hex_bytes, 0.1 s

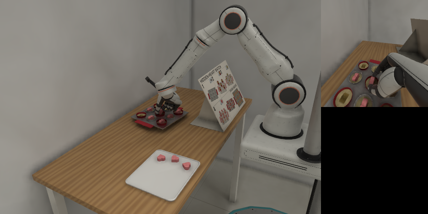R -24 628 1331, -40 86 33, 63 0 78, 15, tips 21 42 177, 22 93 178, 9 62 97, -14 59 86, -31 57 78. Base. Camera 1558, -2 42 91, 100 4 0

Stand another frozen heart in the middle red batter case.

800800800800800800E607FA7E780680081B801800800800800800800800800800800800800
